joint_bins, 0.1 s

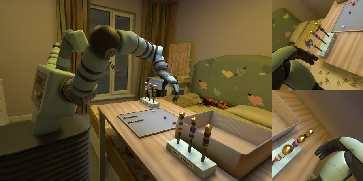R joints 40 136 -22 114 138 -118 153, 373 -512 1044, 0 -1 -100, -15 -99 1, 59, tips 12 4 104, 18 75 106, 4 75 105. L joints -15 135 46 95 154 -63 6, 529 241 1078, 0 0 -100, -77 64 0, 81, tips 13 10 103, 18 -89 104, 3 -90 105. Torso joints 138. Base. Camera -140 -858 1209, 66 71 -23, 74 -67 5

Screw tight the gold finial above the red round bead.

128 128 128 128 128 128 128 187 128 128 128 128 128 128 128 128 128 128 128 128 128 128 128 128 255 128 128 128 128 128 128 128 128 128 128 128 128 128
